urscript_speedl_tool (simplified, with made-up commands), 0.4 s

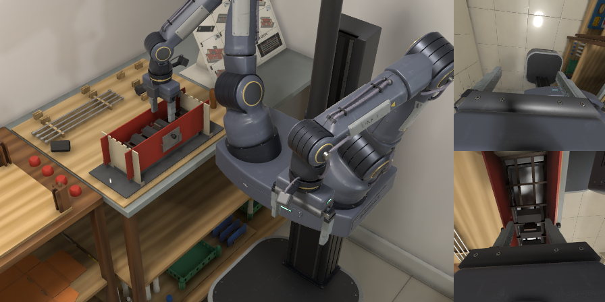R -174 1034 1400, 0 100 0, 76 0 -65, 61. L 168 902 833, 0 100 0, -77 0 64, 110. Base. Camera 1178, 1 64 76, 100 -2 0

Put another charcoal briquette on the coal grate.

right: speedl(in_tool([-0.073, -0.076, -0.085, -0.01, -0.01, -0.26]), a=5)
right: rq_move(98)
left: speedl(in_tool([-0.001, -0.001, 0.000, 0.00, 0.00, 0.00]), a=5)
left: rq_move(0)
set_base([0.000, 0.000, 0.000])
